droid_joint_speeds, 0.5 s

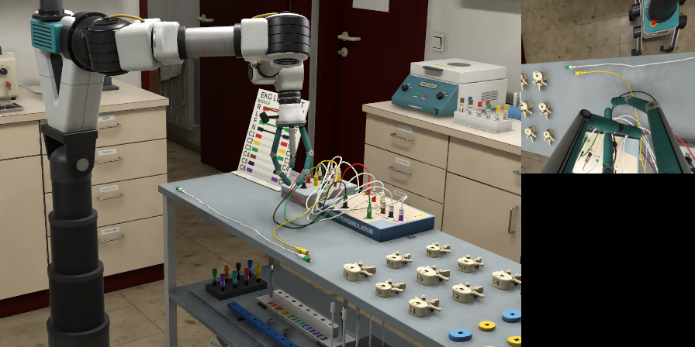R joints 100 49 -117 116 86 -84 12, 495 -287 140, -10 -23 -97, 58 77 -25, 40, tips 0 53 154, 12 7 199, -11 7 199. Torso joints 488. Base. Camera -838 -1829 763, 60 75 -28, 79 -62 2

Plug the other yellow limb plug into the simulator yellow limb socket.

[-0.08, -0.05, -0.38, 0.31, -0.50, -0.27, -0.36, 0.77, 0.000, 0.000, 0.000, 0.000, 0.000, 0.000, 0.000, 0.000, 0.000, -0.002, 0.000, 0.000, 0.000]
